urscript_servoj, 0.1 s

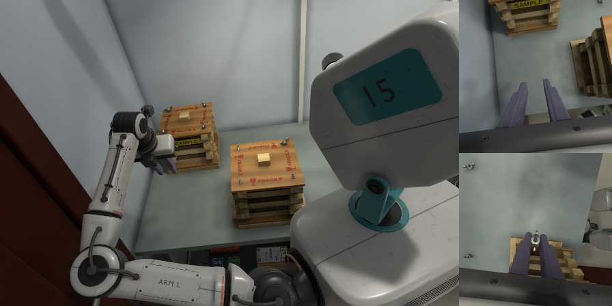R joints 126 37 -103 99 -61 95 -7, 429 -165 221, 0 -1 -100, -92 39 0, 16. L joints 127 63 -100 92 104 -90 10, 518 347 270, 36 -14 -92, -35 -94 0, 31. Torso joints 272. Base. Camera -154 321 846, 73 -19 -66, -37 -92 -14
servoj([2.1975, 0.6442, -1.8046, 1.7215, -1.0623, 1.6610, -0.1292]) # right
rq_move(224) # right
servoj([2.2122, 1.0972, -1.7424, 1.6011, 1.8155, -1.5693, 0.1751]) # left
rq_move(193) # left
set_torso([0.272])
set_base([0.000, 0.000, 0.0000])

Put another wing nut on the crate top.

servoj([2.1988, 0.5750, -1.7479, 1.7106, -1.0324, 1.6795, -0.2097]) # right
rq_move(255) # right
set_base([0.000, 0.000, 0.0003])
